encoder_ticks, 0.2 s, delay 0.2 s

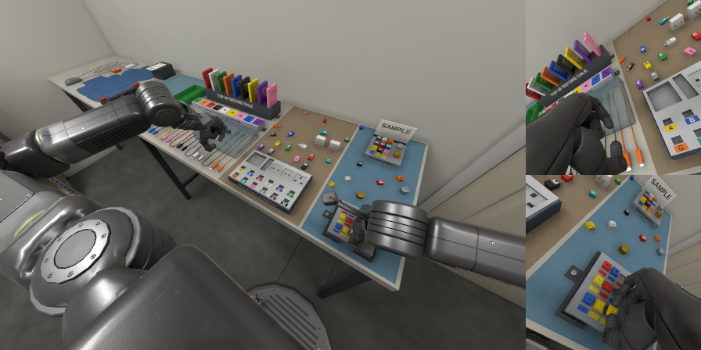R joints 91 22 -98 125 54 -91 104, 374 -14 24, -16 0 -99, 99 1 -16, 3, tips 17 33 107, 19 58 108, 7 44 67, -10 42 59, -21 40 54. L joints 99 107 -87 129 72 -64 37, 357 459 122, 0 0 -100, -98 -20 0, 10, tips 18 -29 106, 18 -65 108, 6 -43 74, -10 -40 66, -21 -39 59. Torso joints 219. Base. Head 37 46. Camera 111 51 500, 47 42 -78, 60 -80 -7
3089,2301,937,3468,2659,1009,3228,3,17,33,107,19,58,108,7,44,67,-10,42,59,-21,40,54,3172,3268,1064,3511,2862,1316,2470,10,18,-29,106,18,-65,108,6,-43,74,-10,-40,66,-21,-39,59,219,0,0,2048,2472,2569

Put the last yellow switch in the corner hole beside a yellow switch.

3081,2296,934,3463,2652,1004,3240,0,17,35,105,18,55,107,7,44,67,-10,42,59,-21,40,54,3172,3268,1064,3511,2862,1316,2470,10,18,-29,106,18,-65,108,6,-43,74,-10,-41,66,-21,-40,59,219,0,0,2048,2472,2569
